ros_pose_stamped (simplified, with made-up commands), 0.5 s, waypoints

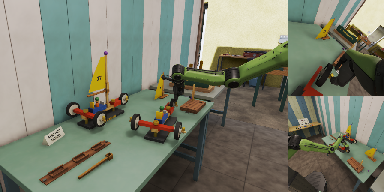R 414 -625 119, -3 -4 -100, -56 -83 5, 15, tips 15 26 124, 15 68 125, 6 43 74, -10 40 66. Base. Camera 905 412 493, -25 -92 -31, -97 25 3
pose: {position: {x: 0.4138, y: -0.6252, z: 0.1188}, orientation: {x: 0.955, y: -0.295, z: -0.011, w: 0.024}}
gripper: {position: 0.0147}
thumb: {thumb_x: 0.0149, thumb_y: 0.0257, thumb_z: 0.1243}
index: {index_x: 0.0152, index_y: 0.0678, index_z: 0.1252}
middle: {middle_x: 0.0058, middle_y: 0.0431, middle_z: 0.0741}
ring: {ring_x: -0.0098, ring_y: 0.0403, ring_z: 0.0659}
base: {forward: 0.0000, left: 0.0000, turn_left: 0.000}

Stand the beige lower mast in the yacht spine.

pose: {position: {x: 0.4584, y: -0.6031, z: 0.1825}, orientation: {x: 0.985, y: -0.174, z: -0.009, w: 0.005}}
gripper: {position: 0.0149}
thumb: {thumb_x: 0.0155, thumb_y: 0.0257, thumb_z: 0.1243}
index: {index_x: 0.0157, index_y: 0.0673, index_z: 0.1251}
middle: {middle_x: 0.0057, middle_y: 0.0432, middle_z: 0.0744}
ring: {ring_x: -0.0098, ring_y: 0.0403, ring_z: 0.0660}
